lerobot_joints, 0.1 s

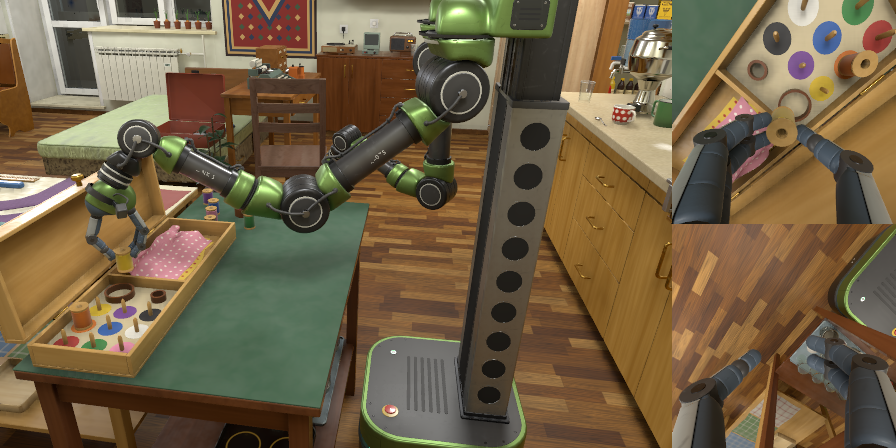R joints 26 -10 125 -14 -77 -159, 399 -405 709, 1 0 -100, -67 74 -1, 50, tips 0 -34 146, 12 32 147, -12 33 147. L joints 15 46 76 -15 -85 -160, 721 420 886, -1 0 -100, 78 62 -1, 23, tips 0 20 145, 12 -21 146, -12 -19 146. Torso joints 458. Base. Camera 172 1264 1371, 12 -90 -42, -99 -14 1
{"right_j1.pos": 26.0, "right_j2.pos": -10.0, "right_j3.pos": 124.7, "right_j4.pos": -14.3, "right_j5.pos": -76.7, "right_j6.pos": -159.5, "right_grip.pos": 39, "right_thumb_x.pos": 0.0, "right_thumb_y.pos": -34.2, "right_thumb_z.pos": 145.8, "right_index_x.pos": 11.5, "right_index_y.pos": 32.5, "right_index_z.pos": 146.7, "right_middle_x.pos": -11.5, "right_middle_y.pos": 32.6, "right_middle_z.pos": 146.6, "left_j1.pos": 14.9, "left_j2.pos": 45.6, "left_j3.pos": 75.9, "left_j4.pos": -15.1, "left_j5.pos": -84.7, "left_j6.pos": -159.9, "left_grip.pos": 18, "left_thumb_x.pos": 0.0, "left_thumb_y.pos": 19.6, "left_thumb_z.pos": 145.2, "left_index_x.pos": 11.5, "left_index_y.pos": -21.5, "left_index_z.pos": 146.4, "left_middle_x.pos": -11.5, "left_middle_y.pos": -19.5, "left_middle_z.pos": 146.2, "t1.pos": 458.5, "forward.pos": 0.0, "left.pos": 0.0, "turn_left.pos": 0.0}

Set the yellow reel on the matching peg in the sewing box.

{"right_j1.pos": 26.0, "right_j2.pos": -10.0, "right_j3.pos": 124.7, "right_j4.pos": -14.3, "right_j5.pos": -76.7, "right_j6.pos": -159.5, "right_grip.pos": 40, "right_thumb_x.pos": 0.0, "right_thumb_y.pos": -34.4, "right_thumb_z.pos": 145.8, "right_index_x.pos": 11.5, "right_index_y.pos": 32.7, "right_index_z.pos": 146.7, "right_middle_x.pos": -11.5, "right_middle_y.pos": 32.9, "right_middle_z.pos": 146.6, "left_j1.pos": 17.6, "left_j2.pos": 49.1, "left_j3.pos": 68.3, "left_j4.pos": -15.6, "left_j5.pos": -80.5, "left_j6.pos": -158.0, "left_grip.pos": 6, "left_thumb_x.pos": 0.0, "left_thumb_y.pos": 9.4, "left_thumb_z.pos": 142.1, "left_index_x.pos": 11.5, "left_index_y.pos": -12.9, "left_index_z.pos": 143.6, "left_middle_x.pos": -11.5, "left_middle_y.pos": -11.9, "left_middle_z.pos": 143.6, "t1.pos": 458.5, "forward.pos": 0.0, "left.pos": -0.1, "turn_left.pos": 0.0}
